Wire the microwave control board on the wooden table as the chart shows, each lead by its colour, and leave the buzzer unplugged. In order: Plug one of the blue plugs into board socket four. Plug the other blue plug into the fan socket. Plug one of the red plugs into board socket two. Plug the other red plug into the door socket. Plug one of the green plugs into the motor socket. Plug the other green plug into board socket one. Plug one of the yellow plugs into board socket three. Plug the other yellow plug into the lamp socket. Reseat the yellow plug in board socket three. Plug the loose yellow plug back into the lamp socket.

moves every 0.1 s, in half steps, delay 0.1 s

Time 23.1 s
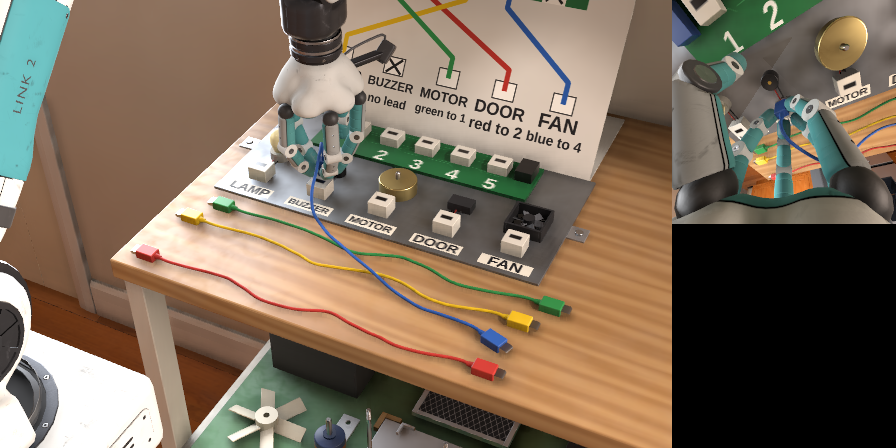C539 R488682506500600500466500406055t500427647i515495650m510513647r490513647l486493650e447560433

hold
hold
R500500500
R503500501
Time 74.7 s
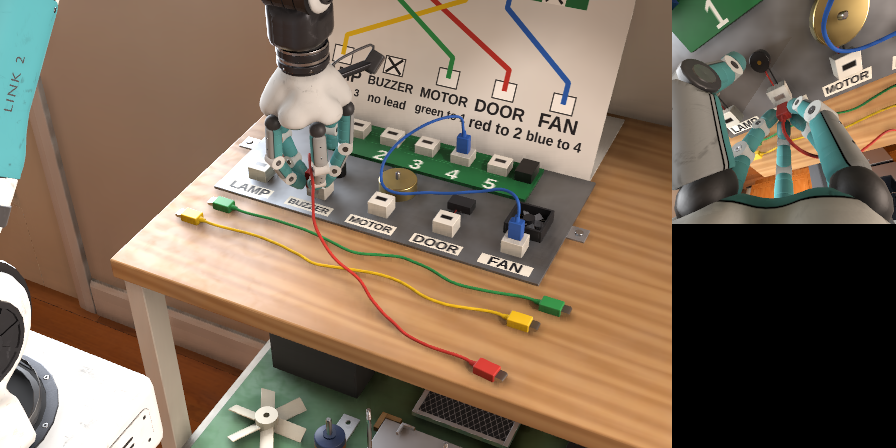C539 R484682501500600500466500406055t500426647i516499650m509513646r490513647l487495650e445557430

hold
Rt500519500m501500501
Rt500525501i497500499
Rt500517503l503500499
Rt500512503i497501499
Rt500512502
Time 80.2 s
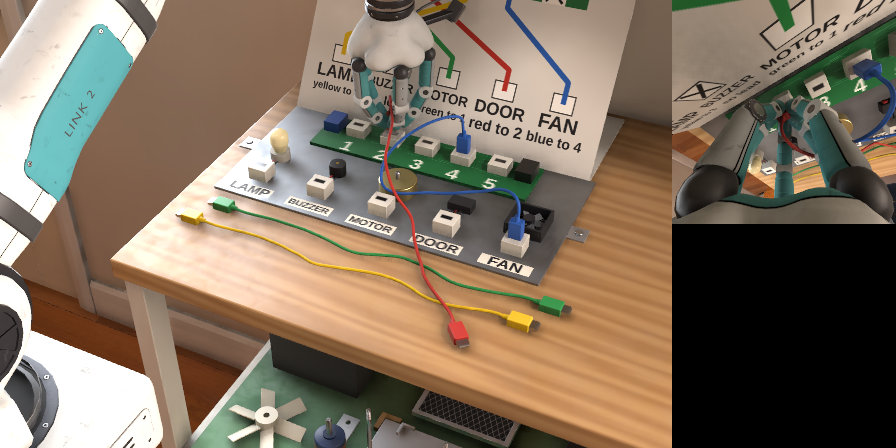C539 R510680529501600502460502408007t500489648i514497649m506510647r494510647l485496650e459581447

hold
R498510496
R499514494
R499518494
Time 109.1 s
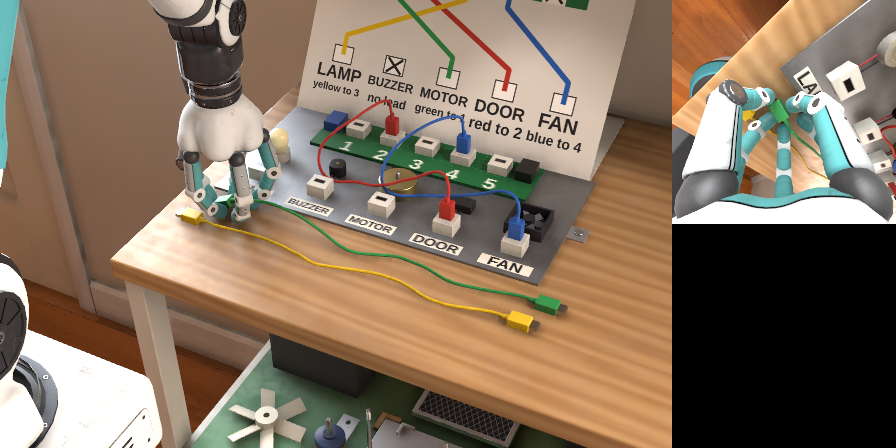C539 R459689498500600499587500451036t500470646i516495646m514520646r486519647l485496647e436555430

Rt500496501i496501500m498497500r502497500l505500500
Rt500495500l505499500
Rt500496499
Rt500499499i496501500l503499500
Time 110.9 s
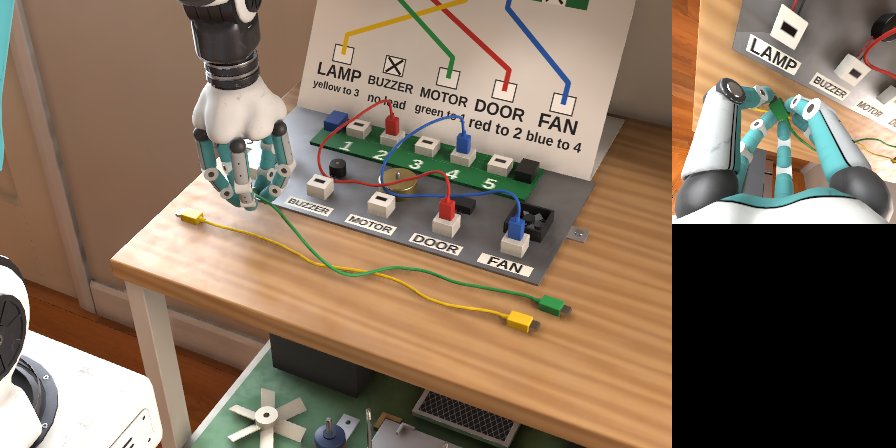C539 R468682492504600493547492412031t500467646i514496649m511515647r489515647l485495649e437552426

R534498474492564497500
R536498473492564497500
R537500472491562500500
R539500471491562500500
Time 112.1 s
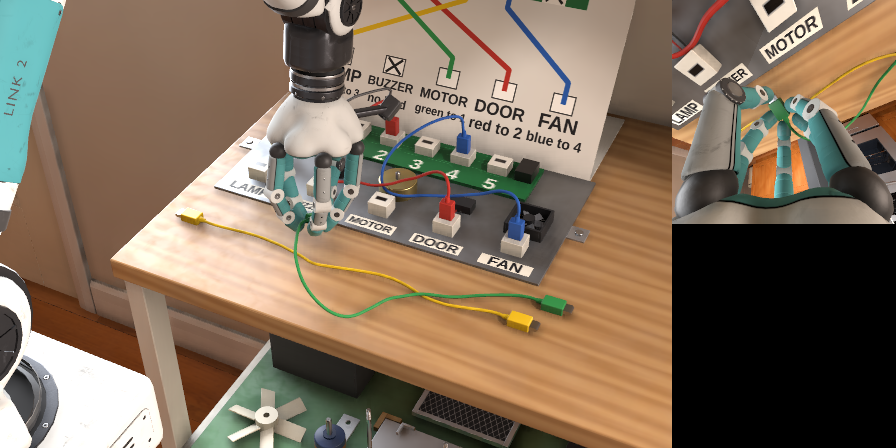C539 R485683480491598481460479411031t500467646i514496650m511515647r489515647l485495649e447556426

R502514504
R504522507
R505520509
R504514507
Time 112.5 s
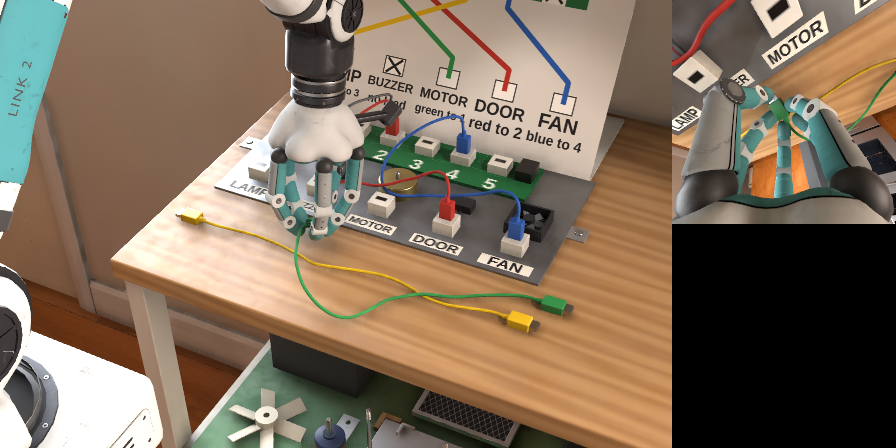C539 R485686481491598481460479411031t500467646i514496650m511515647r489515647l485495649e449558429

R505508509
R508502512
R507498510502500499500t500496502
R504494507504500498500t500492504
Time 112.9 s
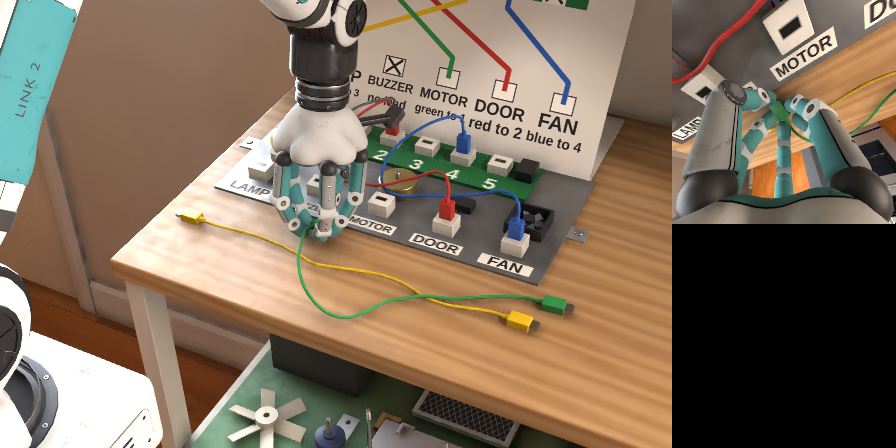C539 R486688484491598481460479411028t500472645i514496649m511515647r489515647l485496649e450560431

R502492504507500496500t500489504l502499499
R501494502509500495500t500490503i497500499
R503494501511500495500t500494501
R503494501512500496500
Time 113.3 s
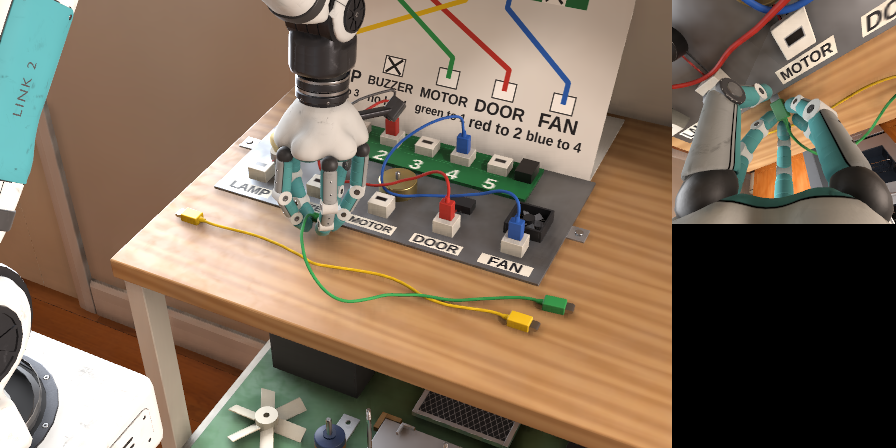C539 R487686485494599485460484410034t500463648i514496649m511515647r489515647l485496649e449559429

R503494501512500496500t500507498
R504494503511500495500i497500499
R501494502511500495500
R502494504511500495500i497501499l502500499
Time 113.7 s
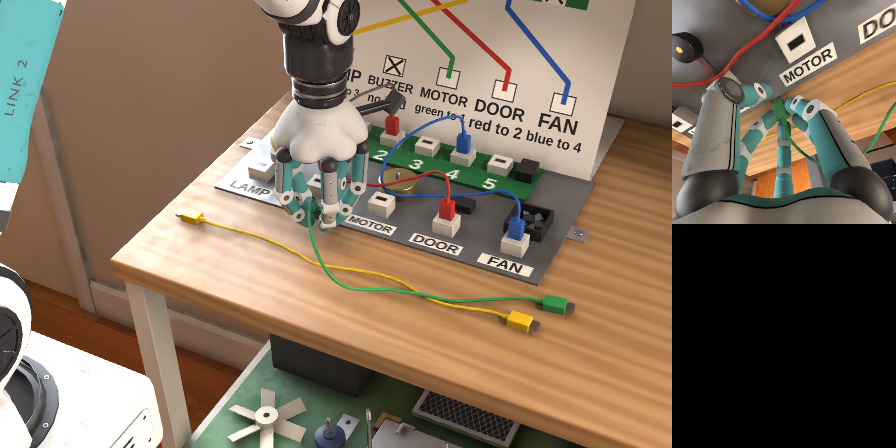C539 R488686487497600494459493409032t500465647i514496649m511515647r489515647l485495649e447556426

R502496504507500496500
R502498504504500498500
R504498504
R504496504502500499500
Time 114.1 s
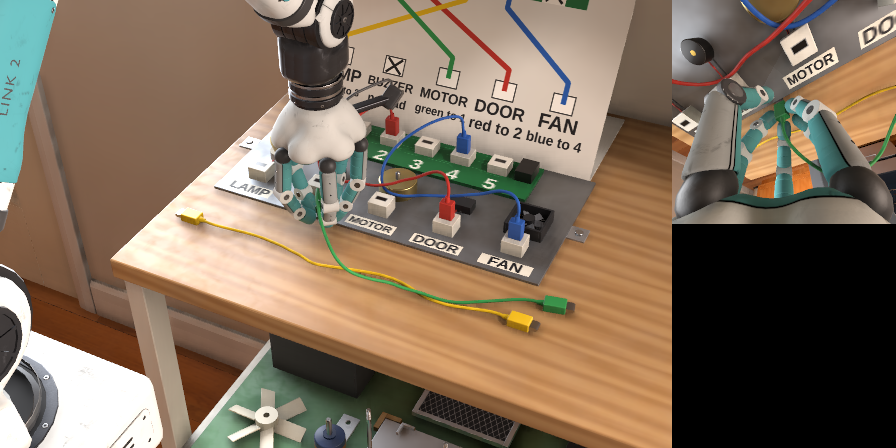C539 R488685488500600499459499409031t500467647i514497650m511515647r489515647l484495649e446555425

hold
hold
Rt500502500r501498500
Rt500512500m499498500
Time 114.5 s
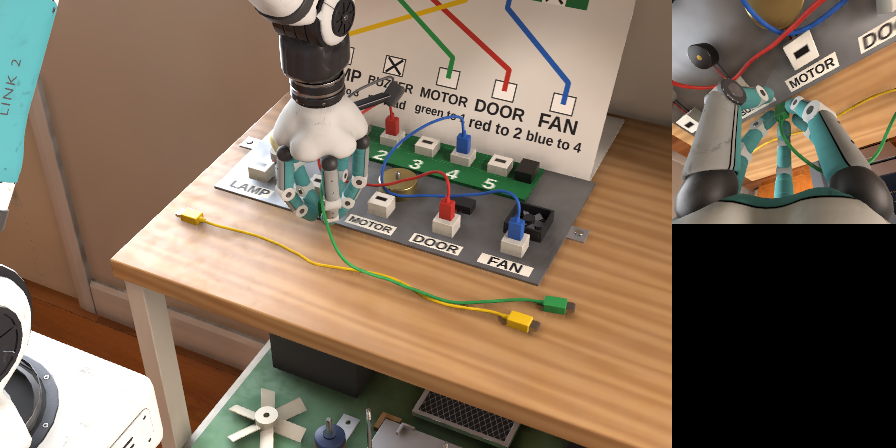C539 R489685489500600500459500409031t500467647i514497650m511515647r489515647l484495649e446555425

hold
Rt500511500i497501499
hold
hold
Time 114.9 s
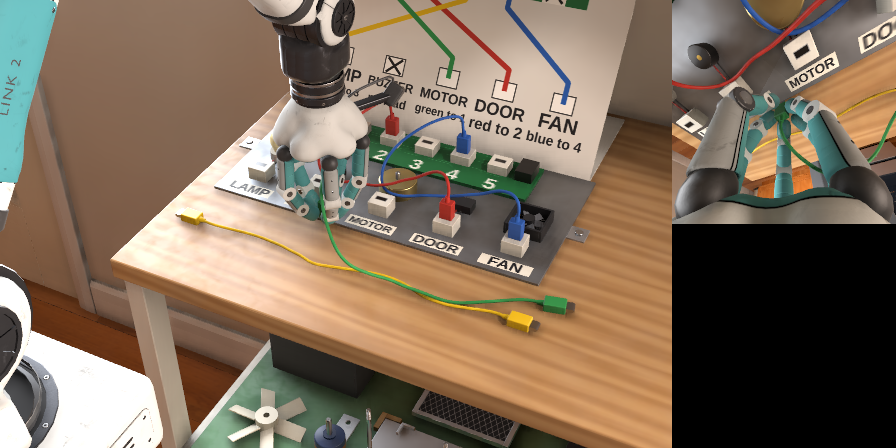C539 R489685489500600500459500409021t500479647i514497650m510514647r490513647l484495649e446555425

hold
hold
hold
hold
Rt500513497i497497498m494492497r506492497l509503496
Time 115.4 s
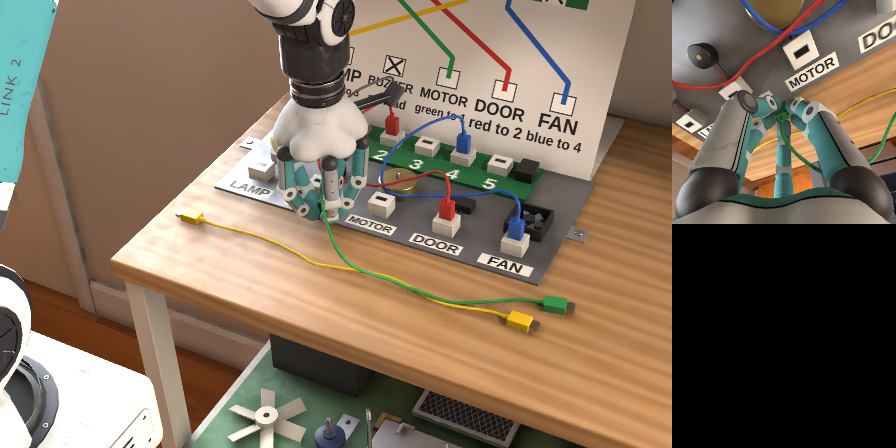C539 R489685489500600500459500409019t500481647i514498650m510513647r490513647l484495649e446555425

Ri497495498l510503495
Rt500514496i498493498m494492497r506492497
Rt500515494i495493497m494492496r506491495
Rt500516494i491497495m493491495r506490494
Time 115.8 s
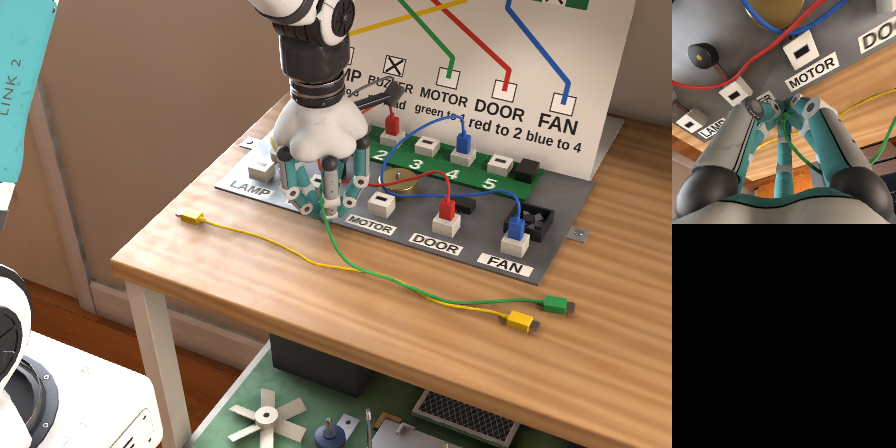C539 R489685489500600500459500409009t500488647i514493649m507510647r494510647l486497648e446555425

Rt500516493i490501495
hold
hold
hold
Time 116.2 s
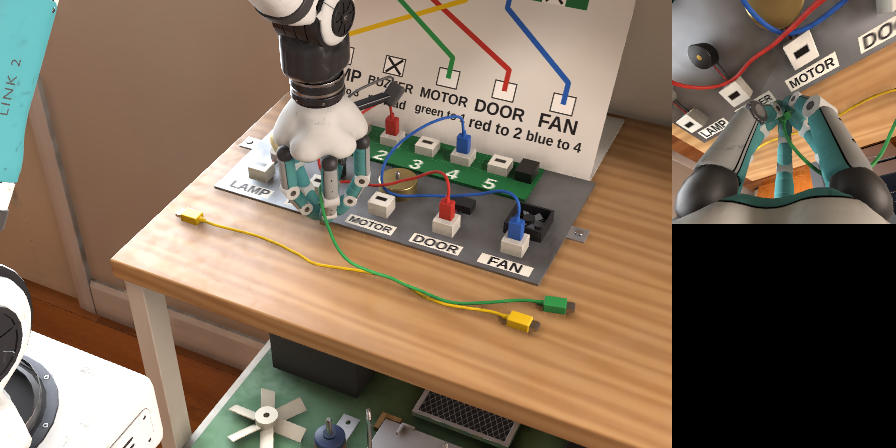C539 R489685489500600500459500409008t500489648i513492648m507511648r494511647l486498648e446555425

R498492496
R497482495
R498476496
R501470497
R506460499
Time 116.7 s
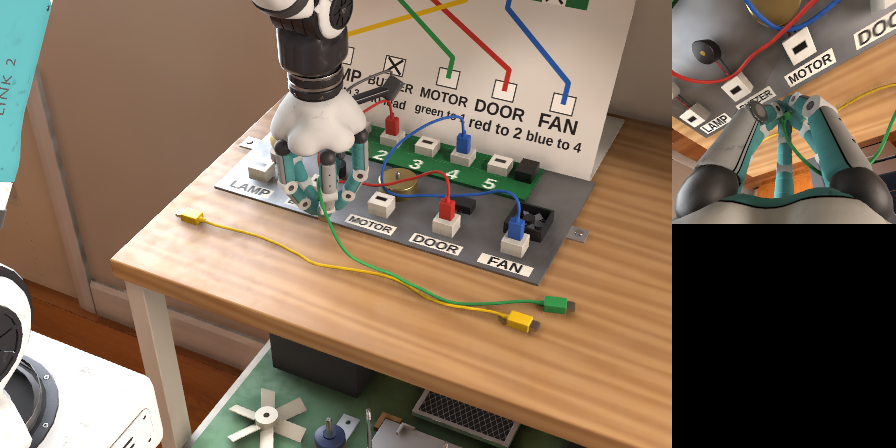C539 R488682488500600500459500409008t500489648i513492648m507511648r494511647l486498648e445553423

R514454502499502503500
R536456509
R556468514500502500500
R566488516502504499500
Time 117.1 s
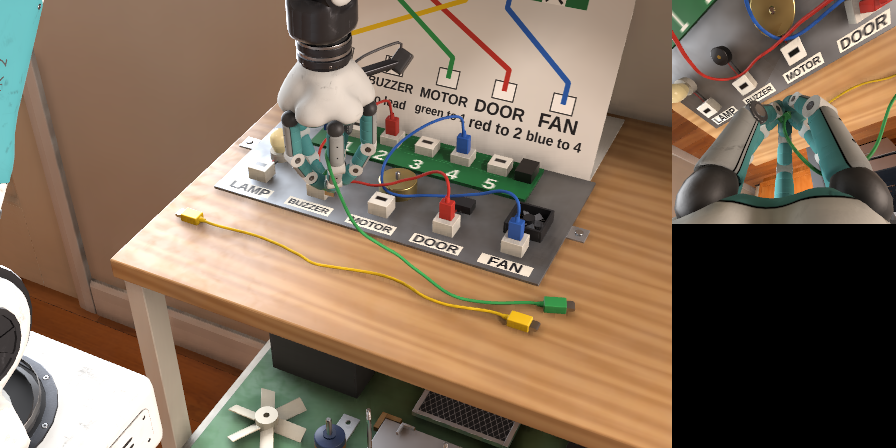C539 R492673489499600500458499409008t500489648i513492648m507511648r494511647l486498648e445552421

R562504516504504498500
R543520510500502500500
R522528504496500502500
R507522501496500500500
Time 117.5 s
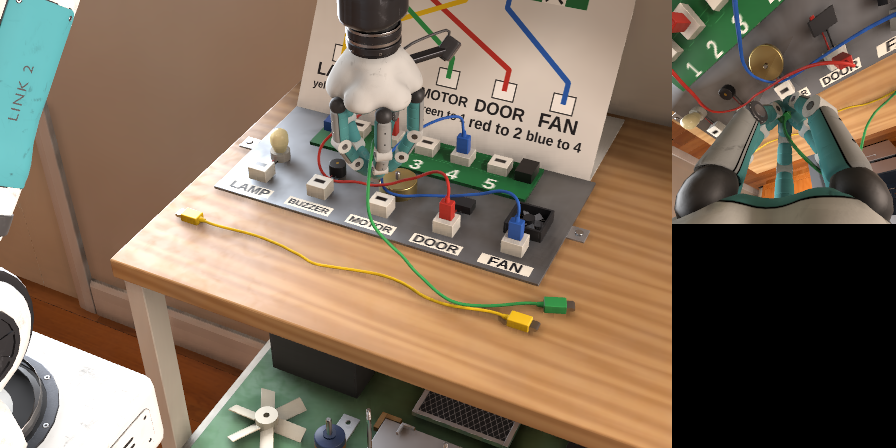C539 R505673493499600500456500410008t500489648i513492648m507511648r494511647l486498648e452557425

R502508499
hold
hold
R499502498
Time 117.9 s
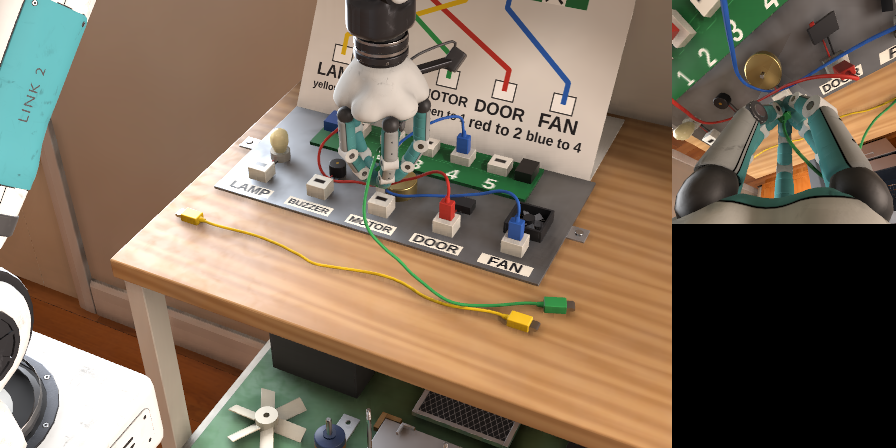C539 R506677494499600498456498410008t500489648i513492648m507511648r494511647l486498648e453559427

R497508499
R497508499
R499506498
R499508498
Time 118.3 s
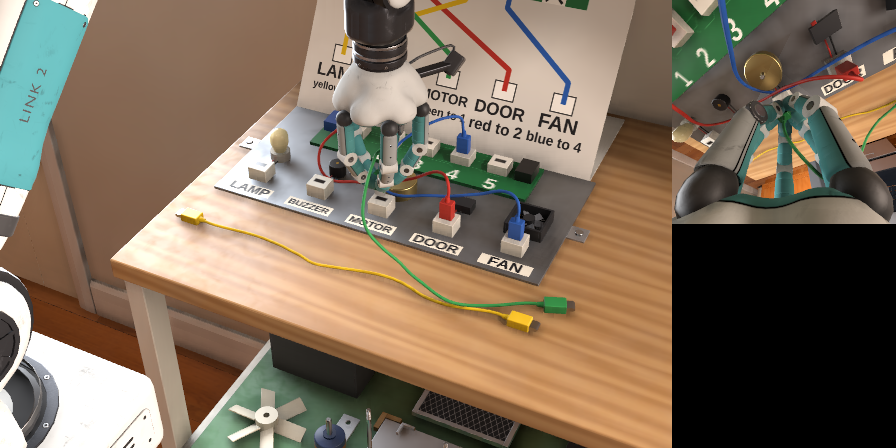C539 R505678494499600498456498410008t500489648i513492648m507511648r494511647l486498648e454559428

R499508498
R499508498
R500510496
hold
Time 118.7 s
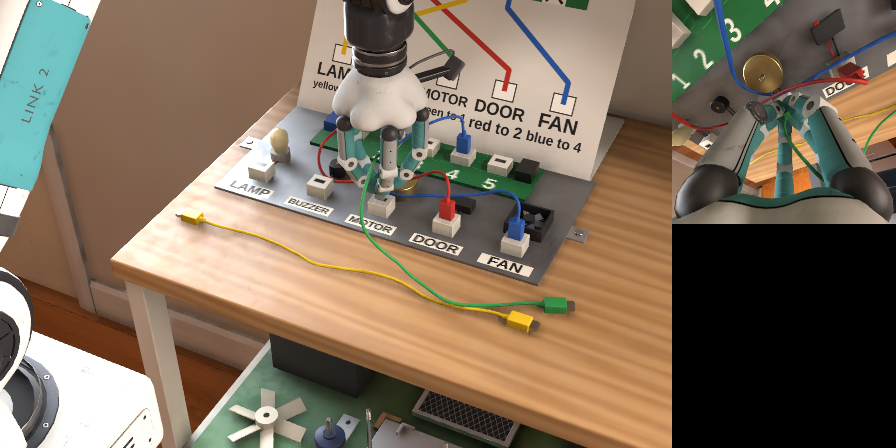C539 R505680494499600498456498410008t500490648i513492648m507511648r494511647l486498648e454560428

hold
hold
R497498499
R498490496
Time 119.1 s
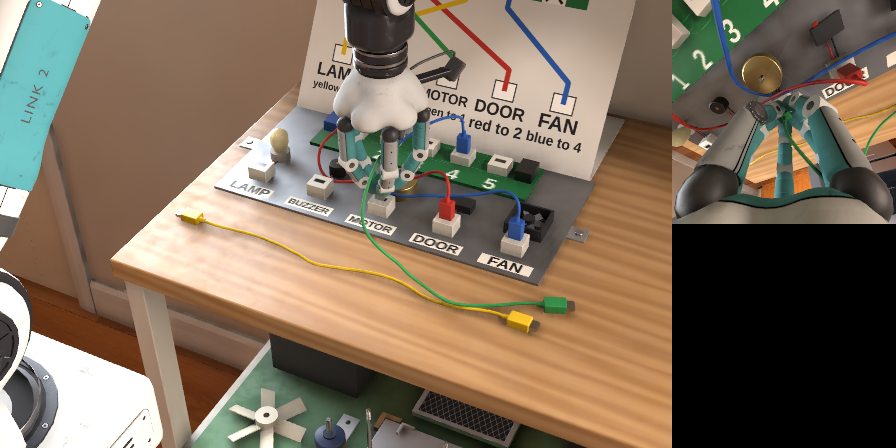C539 R506680494499600498456498410008t500490648i514492648m507511648r494511647l486498648e454560428

R500490496
R504494496
R503502496
R501508497
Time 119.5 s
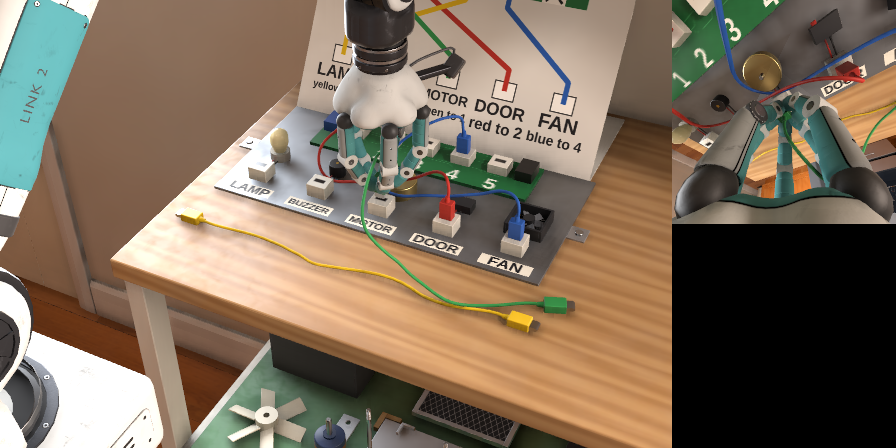C539 R506679493499600498456498410008t500489648i514492648m507511648r494511647l486498648e454560428

R499510498
R501508497
hold
R500506496
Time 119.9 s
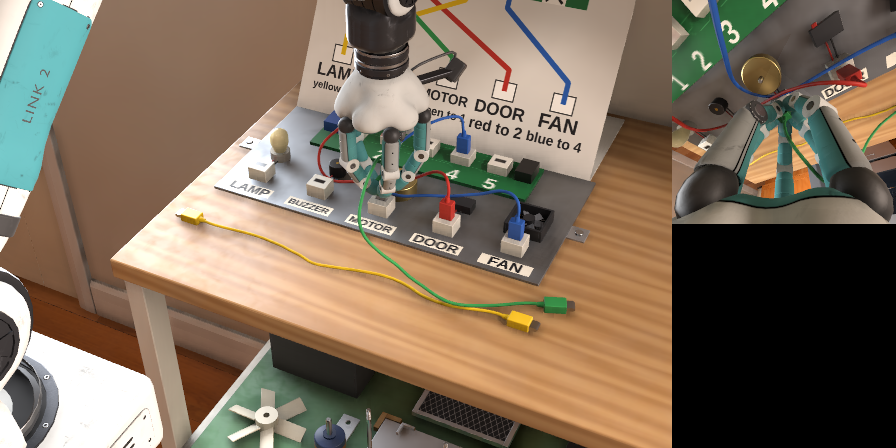C539 R506680494499600498456498410008t500490648i513492648m507511648r494511647l486498648e454560428

hold
hold
R498510496
R496514497
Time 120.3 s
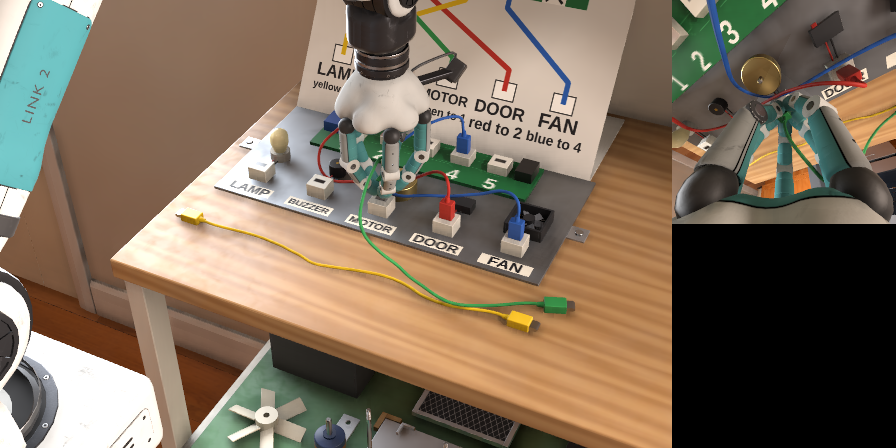C539 R506680493499600498456498410008t500490648i513492648m507511648r494511647l486498648e454560428

R496516497
R497520495
hold
R497512495
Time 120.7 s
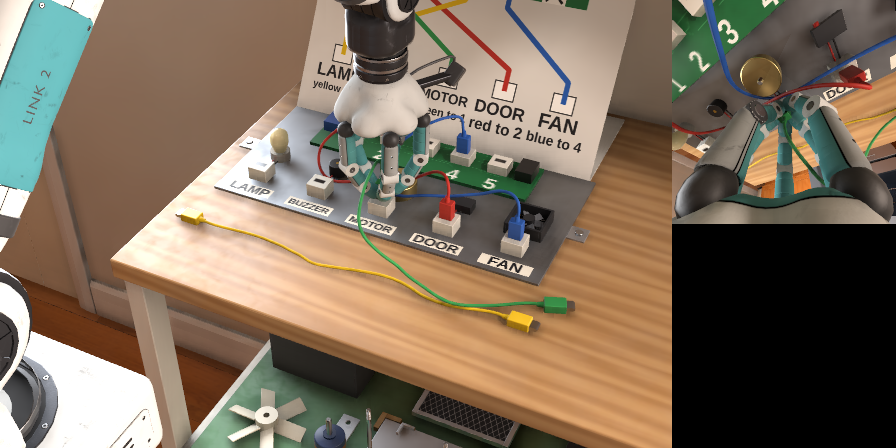C539 R506682494500600499456498410008t500490648i513492648m507511648r494511647l486498648e455561429

hold
hold
R500502496
R500494496
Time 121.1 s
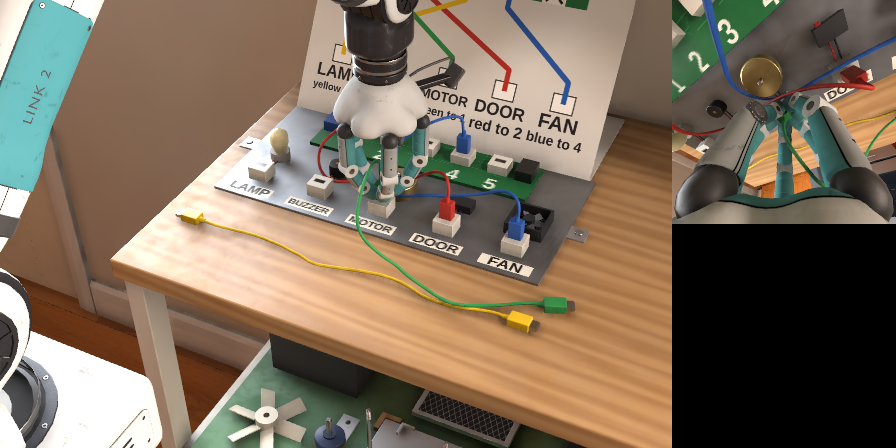C539 R506682494500600499456499410008t500490648i513492648m507511648r494511647l486498648e455561429

R499492498
hold
hold
Rt500501497i508503500m504505500r496505500l495494500
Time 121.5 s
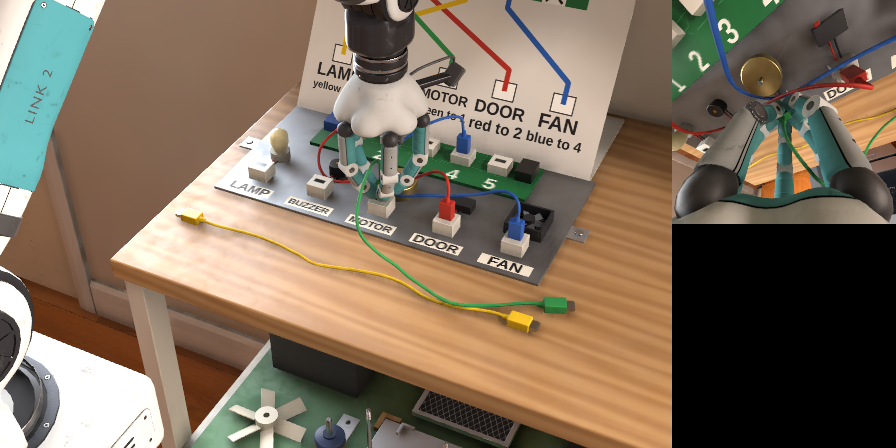C539 R506682494499600498456498410009t500490648i513492648m507512648r494511647l486498648e454561429

Rt500491500i509506500l495492500
Ri510508500m504506500r496506500l496491500
Rt500491499i504502499m504506500r496506500l495495500
R501500497t500491498i498498498m504504500r495506500l499502498
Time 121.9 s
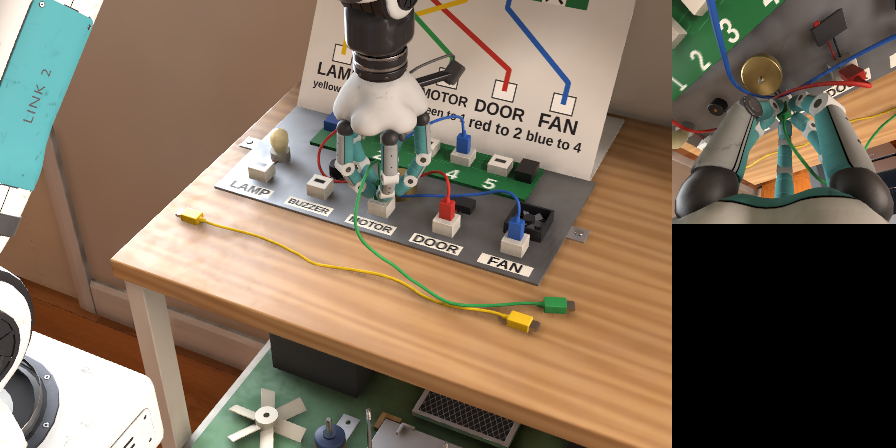C539 R505681494499600498456498410019t500483648i521498648m510516648r491515647l482491648e454560428

Rt500490499i496496499r496503500l501504499
Rt500488500i496497500l502504499
Ri498498500r499500500
Rm501500499
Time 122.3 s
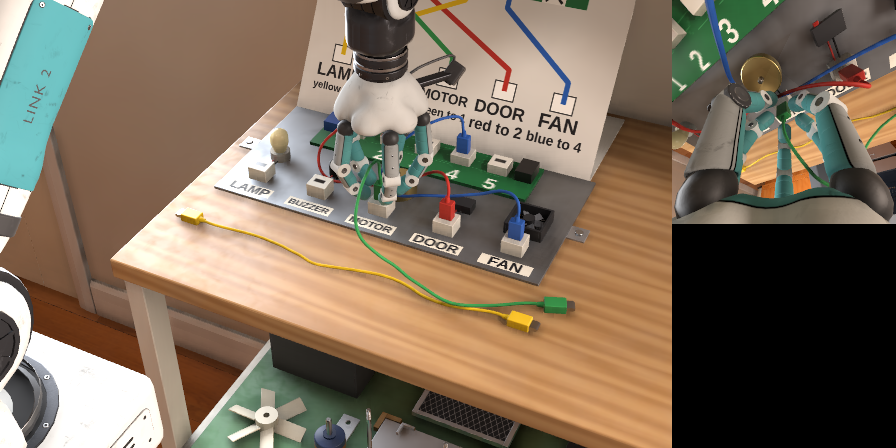C539 R506681494499600498456498410035t500472647i519495647m513519648r486520647l482493647e454560428

hold
hold
hold
R499474498500494500500
R501448497502482499500
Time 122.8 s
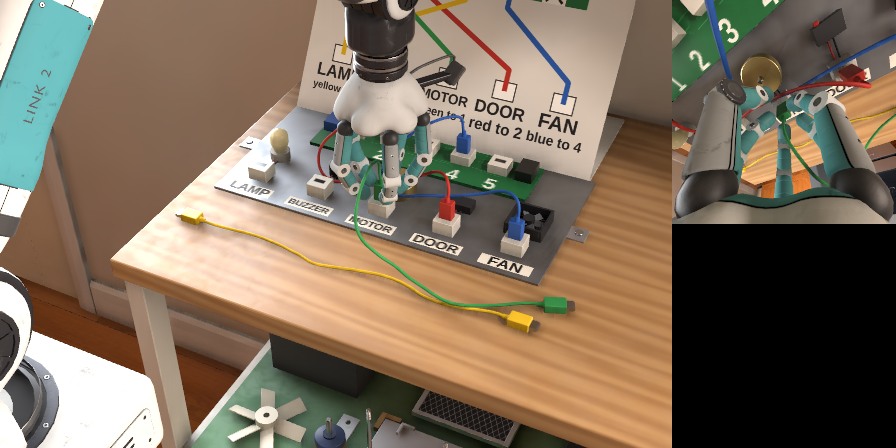C539 R506681494499600498456498410038t500467647i518494647m514519647r486520647l482494647e454560428

R506442490505458497500
R512450483508436494500
R520462477504426496500
R524474472497424499500
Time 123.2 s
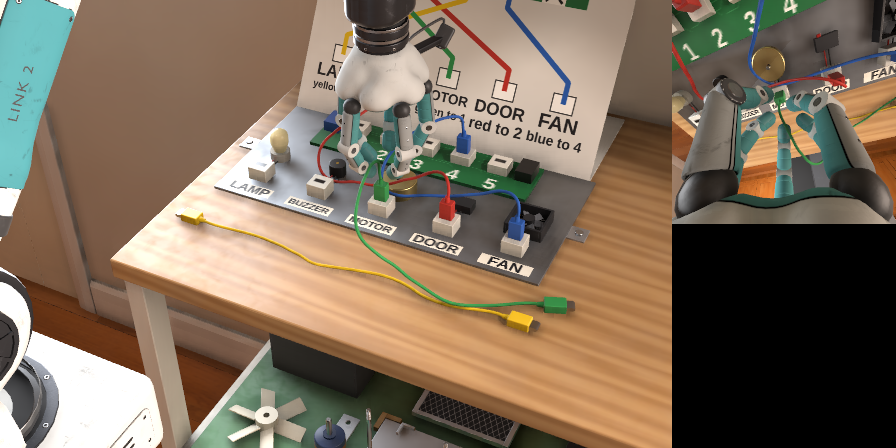C539 R507670492502600502485502401038t500467647i518494647m514519647r486520647l482494647e451555423

R526482471496424500500
R528486470496426500500
R525490469496426500500
R525492469497424499500
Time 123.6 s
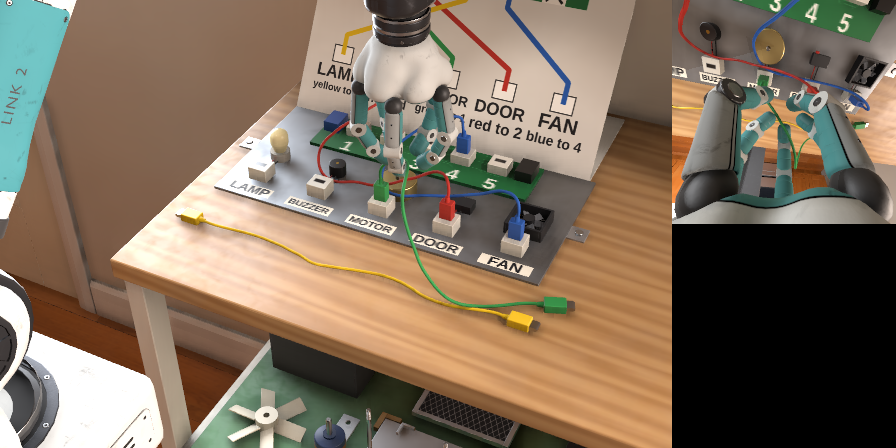C539 R513666486502600501542500409038t500467647i518494647m514519647r486520647l482494647e452554419

R524494472498424501500
R524494472498424501500
R524496472498424501500
R522498473498424501500
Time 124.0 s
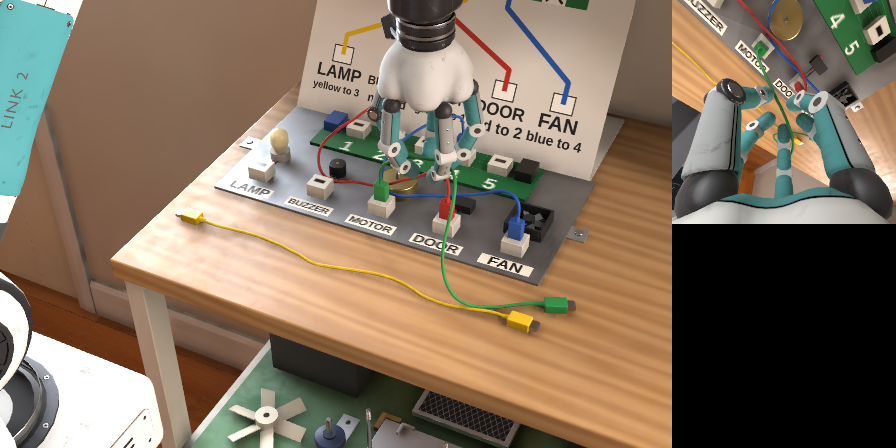C539 R518665480501600500585499447038t500467647i518494647m514519647r486520647l482494647e453554417

R522498473498426501500
R522498473500426500500
R522498473500424500500
R523498475500424500500
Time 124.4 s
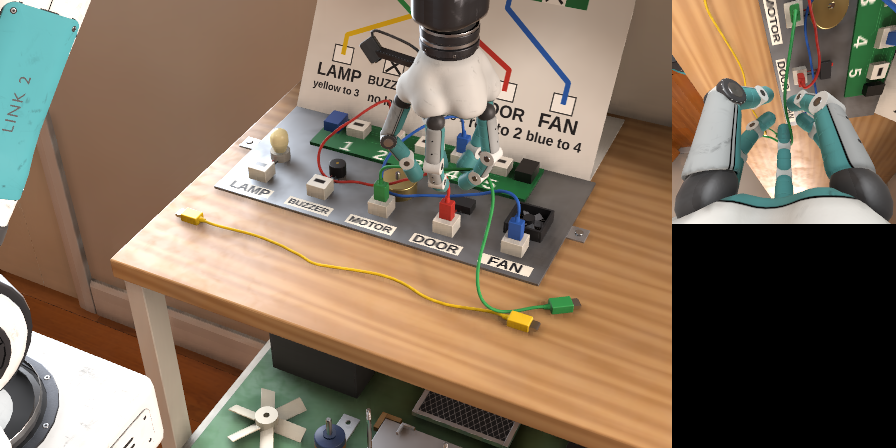C539 R523664475501600500600499502038t500467647i518494647m514519647r486520647l482494647e455554415

R523498475500424500500
R522498473500424500500
R522498473500424500500
R522498473500424500500
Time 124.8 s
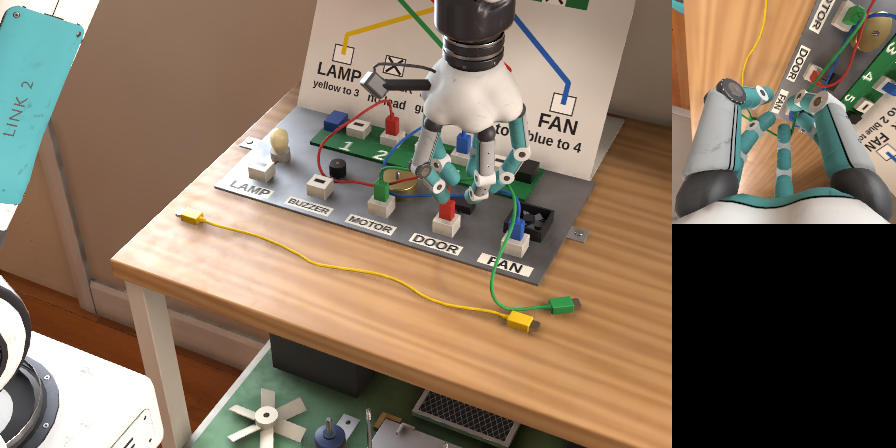C539 R529664469501600500582499557038t500467647i518494647m515519647r486520647l482494647e457554413

R522498473500426500500
R522500473500426500500
R522500473499424498500
R524502472499424498500
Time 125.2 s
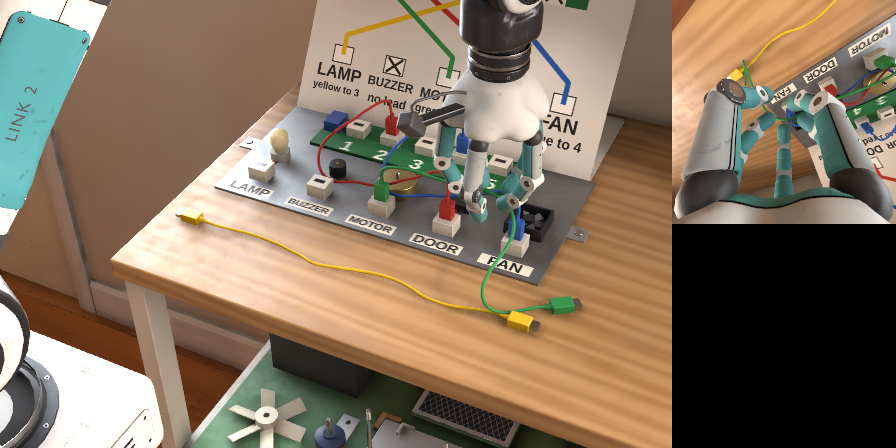C539 R534665463500600501531499595039t500467647i518494647m515520647r486520647l482494647e460555411

R524502472500424500500
R525504469500424500500
R525506469500424500500
R525510469500426500500
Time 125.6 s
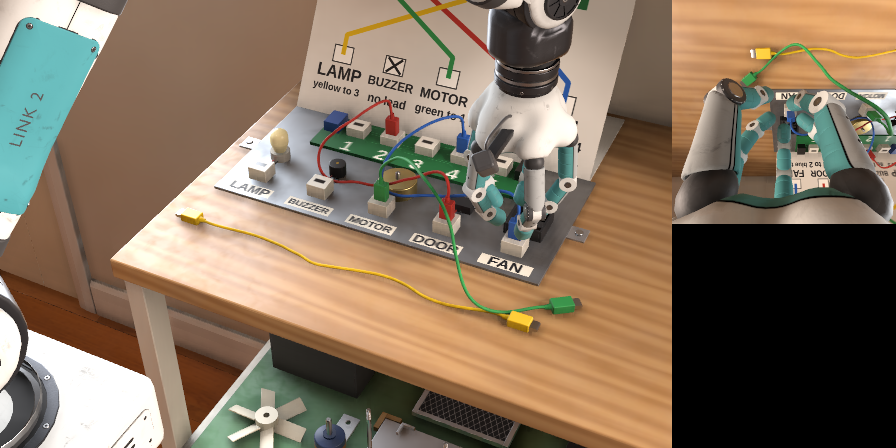C539 R539665458500600501480499598038t500467647i518494647m515520647r486520647l482494647e463556410

R525516469499426498500
R526524471499426498500
R519532479500434500500
R509536487500446500500
